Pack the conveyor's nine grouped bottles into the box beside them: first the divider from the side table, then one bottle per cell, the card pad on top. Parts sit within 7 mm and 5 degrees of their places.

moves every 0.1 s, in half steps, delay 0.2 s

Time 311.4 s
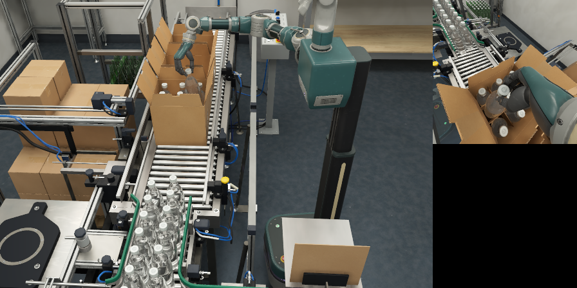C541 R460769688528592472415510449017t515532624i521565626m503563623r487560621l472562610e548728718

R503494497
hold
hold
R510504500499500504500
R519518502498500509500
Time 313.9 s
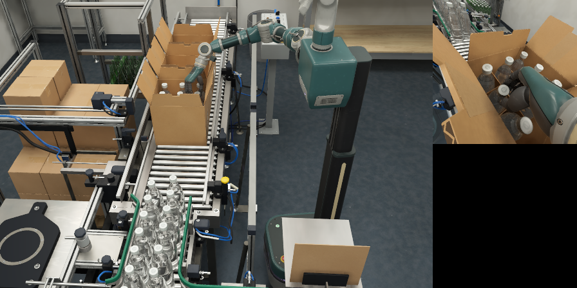C541 R468803689517594470414499448018t515532624i521566626m504563623r487560621l472563610e558736721

Rt500498500i500502500m500503500r500503500l500503500
Rt500493500i500505500m500507501r500507500l500507500
Rt500492500i500506499m500510501r500509500l500510500
Ri500503499m500507501
Rm500502501
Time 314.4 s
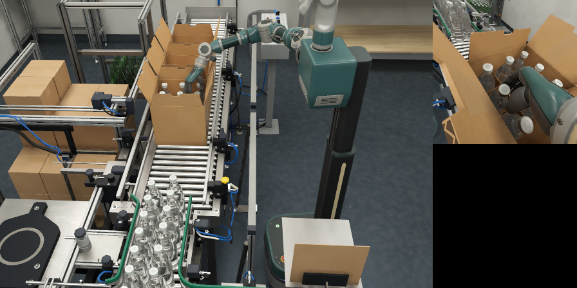C541 R468803689517594470415499448029t515526624i521571626m504568624r487567621l472569610e558737721

hold
hold
Ri500499500
hold
R501498498
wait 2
R501498498
hold
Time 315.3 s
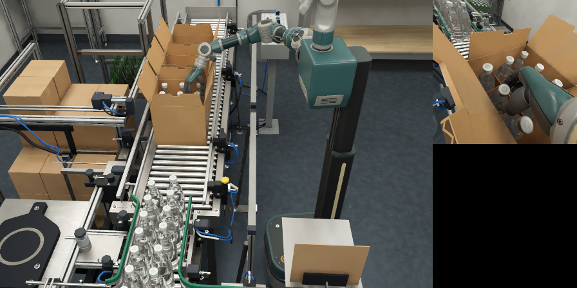C541 R468803690517594470415499448036t515522624i521572625m504572625r487572621l472575610e558737721

hold
R504480498
R504456498
R501422498
R501400498
R500384497
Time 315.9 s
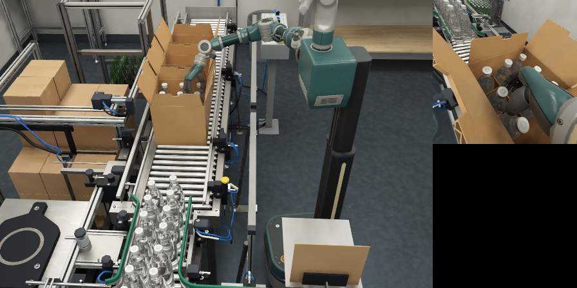C541 R468800690517594470415499448036t515522624i521572625m504572625r487572621l472575610e559735722

R503380497
R502378491
R504384480502498501500
R509408445
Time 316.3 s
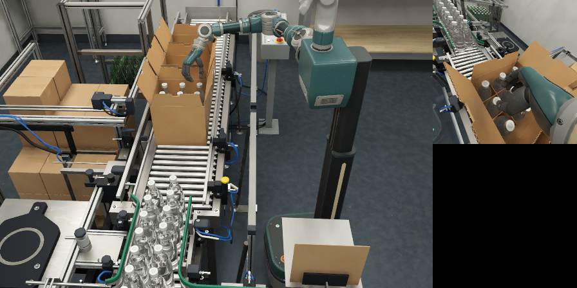C541 R468775690517594470414499448036t515522624i521572625m504572625r487572621l472575610e561728724

R515436412503496503500r500501500e494482501
R520468387505496504500e491492498
R521484380506496505500e482502493
R523498377505496504500e473510488
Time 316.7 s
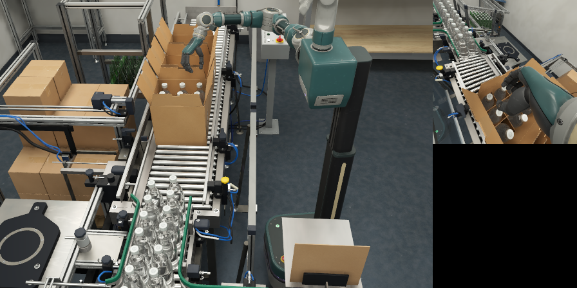C541 R469759680517595472415499447036t515522624i521572625m504572625r487572621l472575610e560724725

R522498378505496504500t500499500i500501500m500501500
R522500378505494504500
R522498376505494507500r500501500
R522498376505496507500
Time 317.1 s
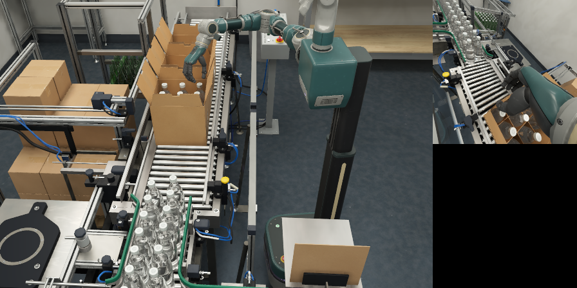C541 R474758654514596477417499444036t515521624i521573625m504573625r487573621l472575610e556725723

R523496377505496504500
R523496377505496504500e433512455
R523500377506494505500t500499500i500501500l501501500
R522500378505496507500
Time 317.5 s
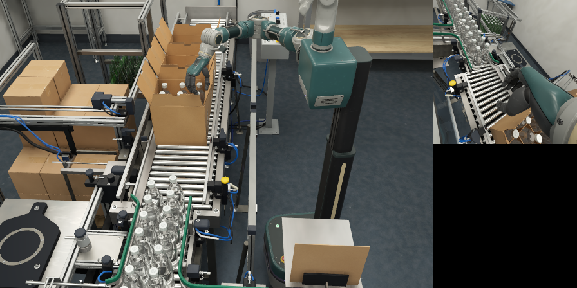C541 R477758629512597481419499442037t515521624i521573625m504573625r487574621l472575610e544729716

R522500378505496504500
R522502378505496504500
R522506378506496505500m500501500
R524514380505496507500e437508410
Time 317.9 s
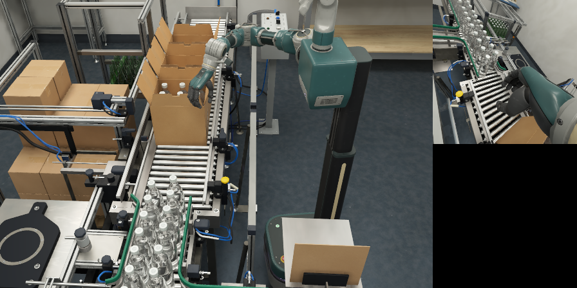C541 R481758605509598485421498439039t515520624i521574625m504573625r487574621l473576610e529732703

R524518380505496507500
R522524381505496504500
R522528381505496504500
R523534384505496504500
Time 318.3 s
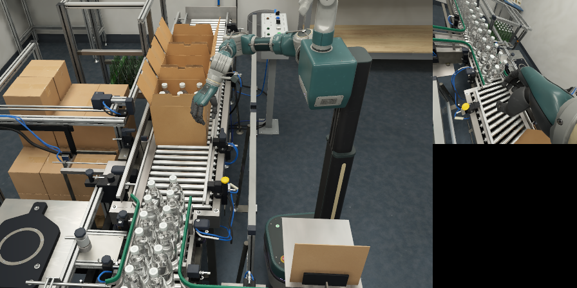C541 R484760584506599489422498437039t515520624i521574625m504574625r487574621l473576610e515734684

R523538387503496505500
R522542388503496505500e483512398
R522544388503496505500
R519546389503498505500
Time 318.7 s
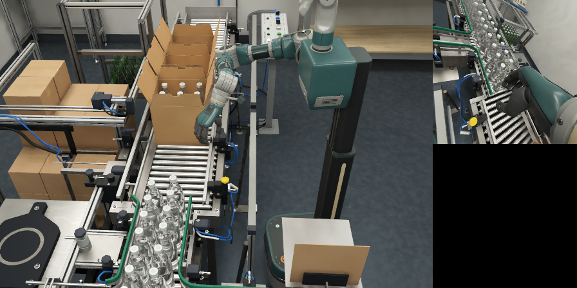C541 R489768558504600493424498435039t515520624i521574625m504574625r487574621l473576610e508738662

R520548390503498505500
R520548390503496505500e511510392
R520548390503496503500e511486392
R518546393503498503500e518484393
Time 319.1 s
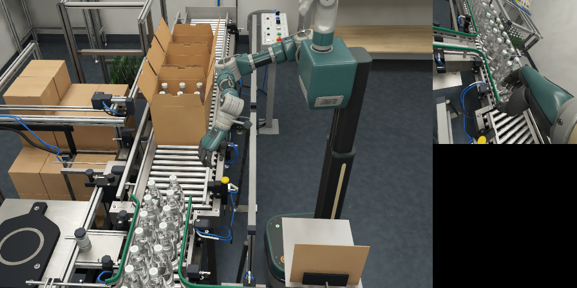C541 R492778536501600496425498433039t515520624i521574625m504574625r487574621l473576610e507741640

R517542400502498504500e527496401
R515532422502498504500
R510522446
R506510474
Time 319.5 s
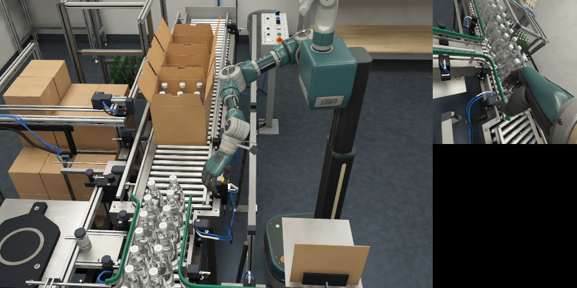C541 R495787514500600499427499432039t515520624i521574625m504574625r487574621l473576610e511739618

R504504493499500502500
hold
hold
hold
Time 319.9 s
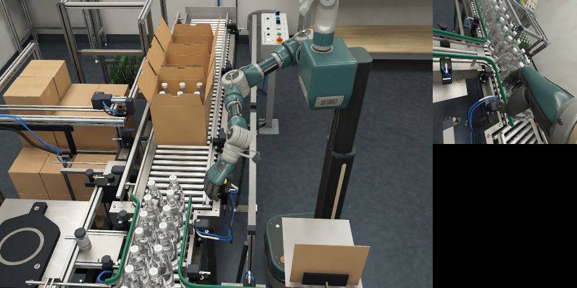C541 R496789509499600499427499432039t515520624i521574625m504574625r487574621l473576610e514740611

hold
hold
R502500504
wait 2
R502500501
hold
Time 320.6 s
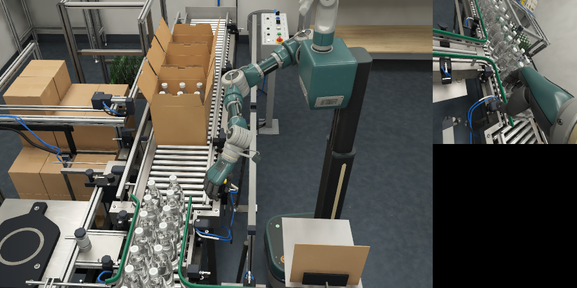C541 R496789510499600499427498432039t515520624i521574625m504574625r487574621l473576610e514740611

hold
B500500503
B500500511
B500500523
B500500537
B500500549
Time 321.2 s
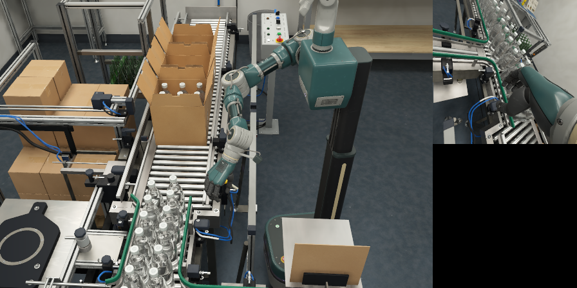C541 R498790508499600499428498430039t515520624i521574625m504574625r487574621l473576610e514740610

B500500560
B500500568
B500500575
B500500579
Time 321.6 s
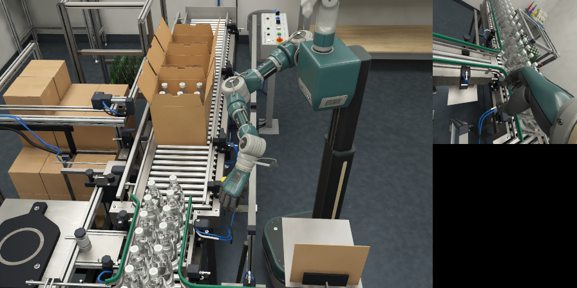C541 R513790493499600499439498421039t515520624i521574625m504574625r487574621l473576610e514740599

B500500582
B500500583
B500500582
B500500578
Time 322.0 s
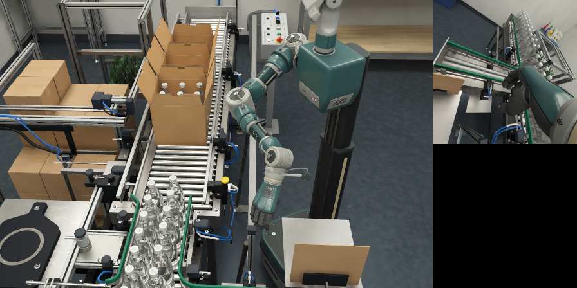C541 R540790475499600499458498409039t515520624i521574625m504574625r487574621l473576610e517740579

B500500573
B500500565
B500500556
B500500544
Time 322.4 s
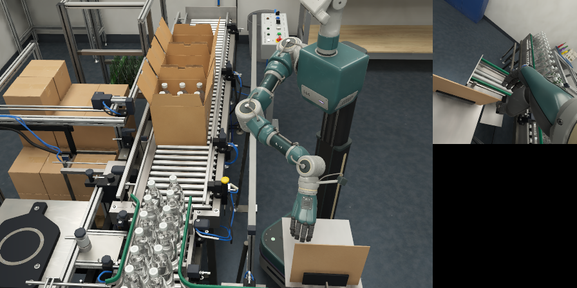C541 R566790465500600499476498403039t515520624i521574625m504574625r487574621l473576610e525740560

B500500532
B500500519
hold
hold
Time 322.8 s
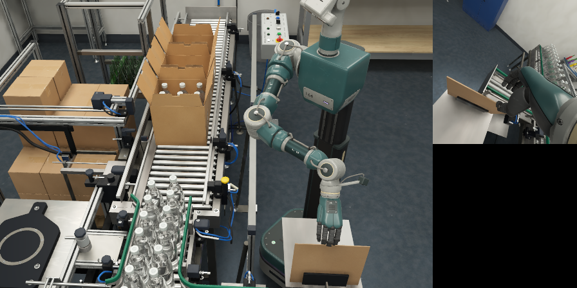C541 R586790461500600498490498400039t515520624i521574625m504574625r487574621l473576610e532740549

hold
hold
hold
R506512502500498500500m500499500r501499500l500501500
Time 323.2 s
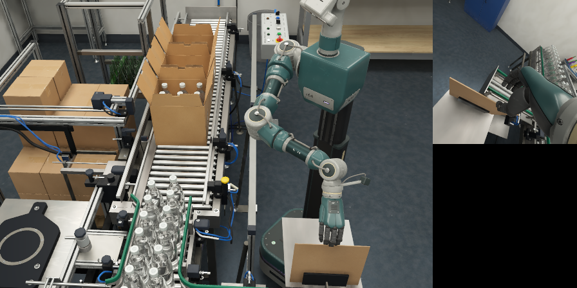C541 R587790461500600498491498400039t515520624i521574625m504574625r487574621l473576610e533740548

R510526503500496500500t500503500i500499500r501496500l500496500
R515542504500494500500t501515497i499493499m501496499r500496500
R515548504499492502500t500503500i500496500m500496500r500497500l500498500
R515546504t500501501i500497501m500496500r500497500l500497500
R510540503498496499500t500498502i500498501m500496501r500496500l500496500
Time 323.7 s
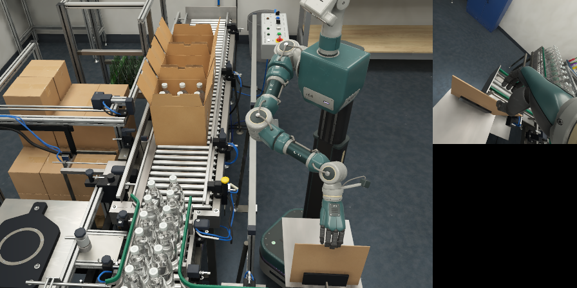C541 R588794461500600499493499400033t515524623i521572625m504573625r488571621l473573610e534743549

R506534502498498499500t500501501i500496500m500496500
R500532503t500505499m500498500r500497500l500496500
R500530503t501517496i500491498m500495499e511526509
R500526503t500501500i500499500m500499500e512532510
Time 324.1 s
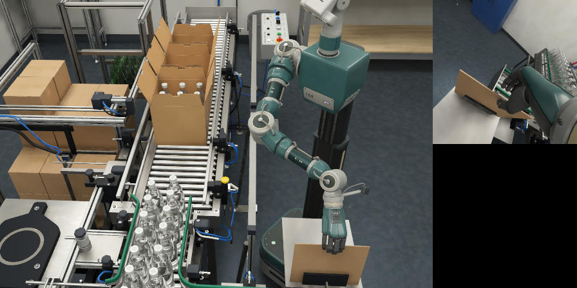C541 R590803461500600498497498400026t515526624i521568625m504567625r488567621l473570610e536747550

R502516504t501508498i500495499m500497499
Rt499493502i500502501m500500501
hold
Rt499496502i500501501m500499501r500498500l500496499
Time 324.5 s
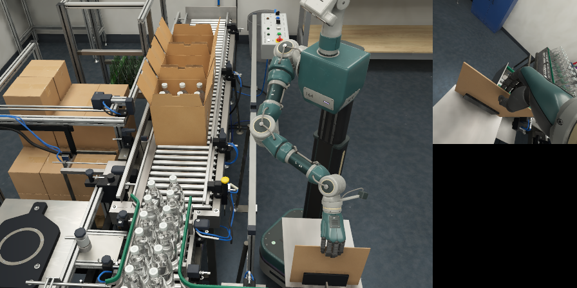C541 R590808461500600498497498400014t515534623i521563625m504564625r488565621l473567610e538752551

Rt500503501i500496501m500494500r500496500l500494499
Ri500495500r500496500
Rt500506500i500494500m500494500r500496500l500496500
Rt500506500i500493500m500494500r500496500l500496500
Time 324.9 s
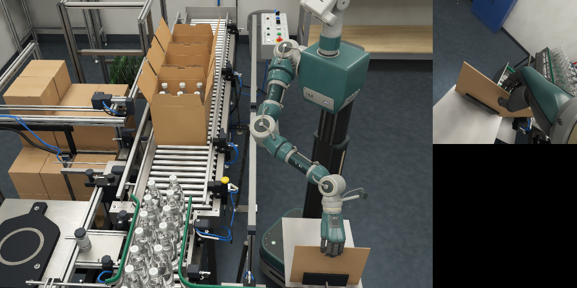C541 R590808461500600498497498400016t515532625i521562626m504562626r488563621l473563609e538752551

Rt500505500i500494500m500494500r500496500l500496500
Rt500505500i500493500m500494500r500496500l500496500
Rt501507498i500495498m500498499r500493500l500494500
Rt502522491i499488495m501495497r500491500l500493500
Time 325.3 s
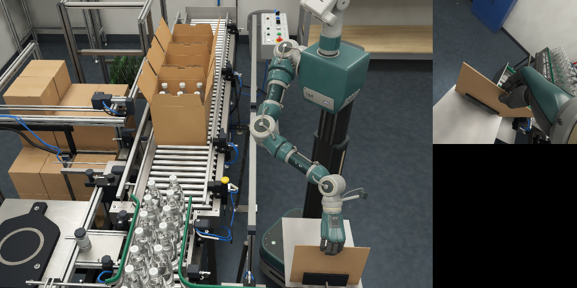C541 R590808461500600498497498400002t515538625i521555626m504554626r488558621l473558609e538752551

R502500501t505535481i498482491m501492494
Rt505537478i498479489m501490494r501495498
Rt505537479i497478489m500489494r501493497
Rl501498499
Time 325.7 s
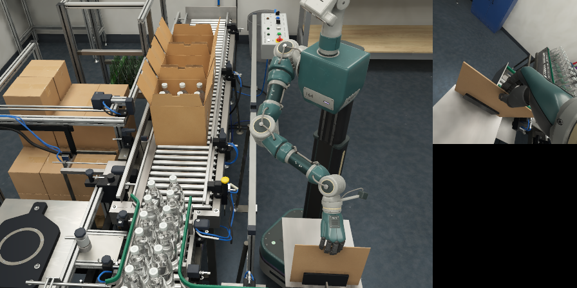C541 R590808461500600498497498400000t516541624i522553626m504553625r487552623l472551609e538752551

Rr501494497
Rm502490495r501493497
hold
R500488503
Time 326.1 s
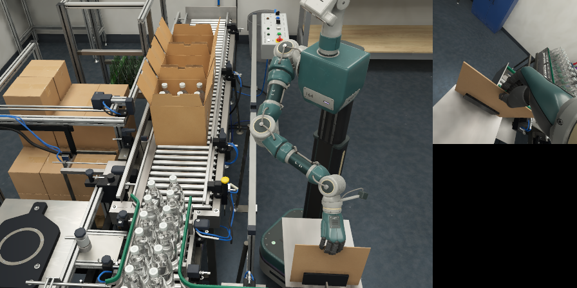C541 R590808461500600498497498400000t515541624i522552625m502552625r487551622l472551609e538752551

R500472503
R500452500
R500436500
R491428508503500500500
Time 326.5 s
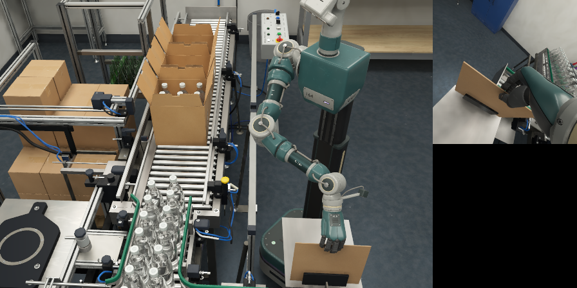C541 R590806461500600498497498400000t515541624i522552625m504552625r486551622l472550609e538751551

R478428521507500501500t504537479m501491495r502492496l501499500e464462499
R454440537511502499500e446462510
R432456555517500498500e425454522
R414468567523500498500e415454534
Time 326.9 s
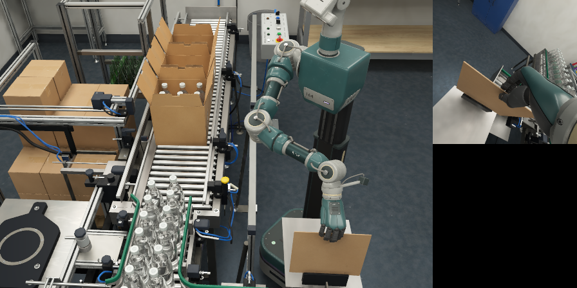C541 R588793462500600500498500400000t515541624i522553626m504552625r486551622l473550609e533746550

R409472573525500498500i497477489m500492496r502495498e420464541
R410472571525500498500e426474546
R413474571525498498500
R412472570524498496500
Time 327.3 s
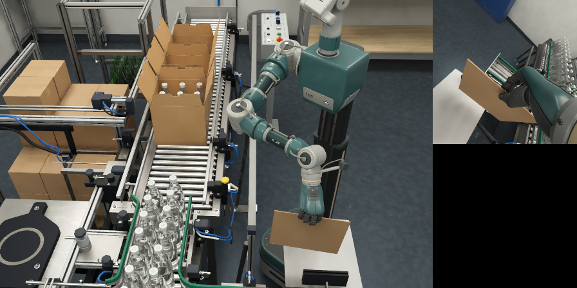C541 R570784477502599515497515401000t516541624i522554626m505551625r488548621l473550609e518737556

R413474571524498496500
R412474570525500498500
R412474570525500498500
R412472570525498498500
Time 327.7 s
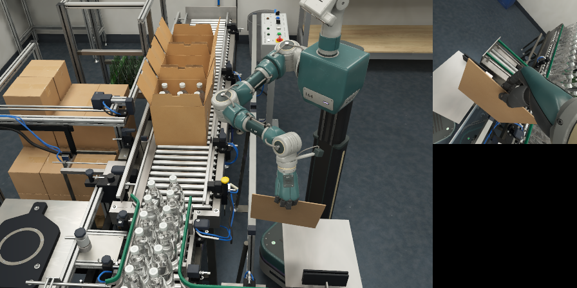C541 R553779492504595530499530405000t516541624i521554626m505551625r488548621l473550609e504734567

R413474571525498498500e458476554
R413474568525498498500e462472552
R413474568525500498500
R413474568524500496500
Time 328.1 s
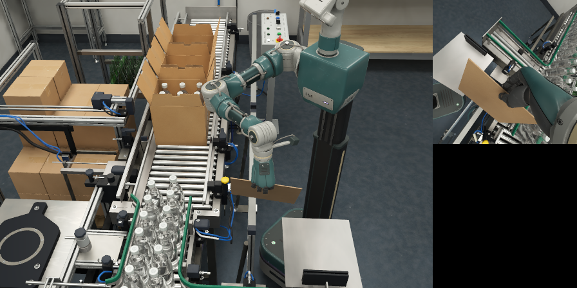C541 R535773506505589545500545411000t516541624i521554626m505551625r488548621l473550609e495730578

R414474570524498496500i497476487r500496498
R414474570523498498500
R416474568524498499500
R416474571524500499500t502536479i497476488r501495497e483476540
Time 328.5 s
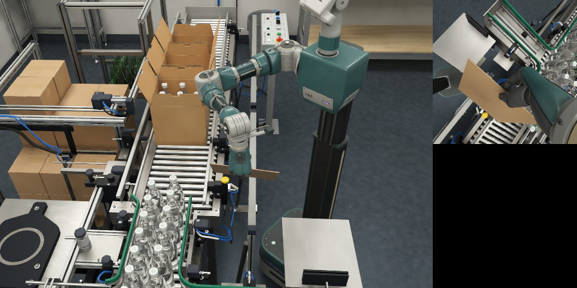C541 R517768521507580559503559419000t516541624i522553626m505551625r488548621l473550609e489726589

R418476572524498499500e482458547
R418480578523498498500e482446550
R420482579521500497500
R423484581520500498500
